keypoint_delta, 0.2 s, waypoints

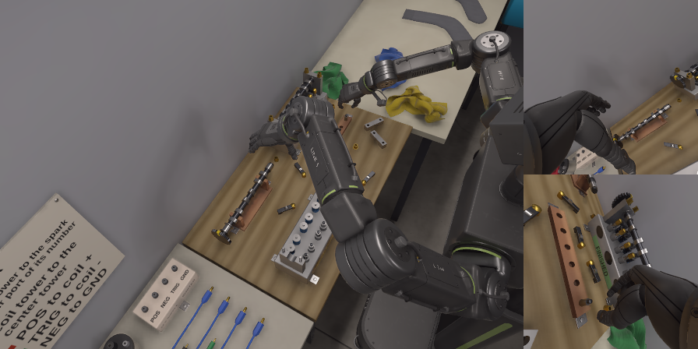R 205 1028 953, 1 97 26, -100 0 3, 15, tips 13 20 105, 13 59 106, 5 37 62, -8 34 55, -18 33 50. L -40 734 555, 0 100 0, 89 0 -46, 81, tips 13 10 103, 18 -89 104, 3 -90 105, -11 -90 102, -24 -88 86. Base. Camera 1108, -8 83 55, 99 10 0

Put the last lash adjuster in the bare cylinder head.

R499515495505500500496500500t500500500i500500500m500500500r500500500l500500500 L500500500500500500500500500
